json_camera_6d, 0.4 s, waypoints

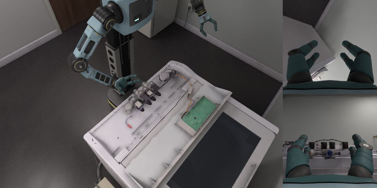R -70 -57 1083, 56 8 -83, -68 61 -40, 111, tips 19 -63 131, 19 64 132, -19 64 131, -19 -64 132. L 504 -456 1350, 50 83 25, 82 -36 -44, 60, tips 19 38 131, 19 -38 131, -19 -38 131, -19 38 131. Camera 1902, 2 -54 -84
{"right": {"position": [-0.070, -0.057, 1.083], "rotation": [-0.474, -0.787, -0.394, -0.681, 0.612, -0.402], "gripper": 0.111, "thumb": [0.019, -0.063, 0.131], "index": [0.019, 0.064, 0.132], "middle": [-0.019, 0.064, 0.131], "ring": [-0.019, -0.064, 0.132]}, "left": {"position": [0.504, -0.456, 1.350], "rotation": [0.274, -0.423, 0.863, 0.824, -0.360, -0.438], "gripper": 0.060, "thumb": [0.019, 0.038, 0.131], "index": [0.019, -0.038, 0.131], "middle": [-0.019, -0.038, 0.131], "ring": [-0.019, 0.038, 0.131]}}

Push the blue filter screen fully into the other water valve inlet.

{"right": {"position": [-0.070, -0.057, 1.084], "rotation": [-0.443, -0.781, -0.441, -0.682, 0.613, -0.400], "gripper": 0.073, "thumb": [0.019, -0.042, 0.131], "index": [0.019, 0.044, 0.132], "middle": [-0.019, 0.044, 0.131], "ring": [-0.019, -0.045, 0.131]}, "left": {"position": [0.504, -0.455, 1.350], "rotation": [0.275, -0.423, 0.863, 0.823, -0.361, -0.439], "gripper": 0.060, "thumb": [0.019, 0.038, 0.131], "index": [0.019, -0.038, 0.131], "middle": [-0.019, -0.038, 0.131], "ring": [-0.019, 0.038, 0.131]}}
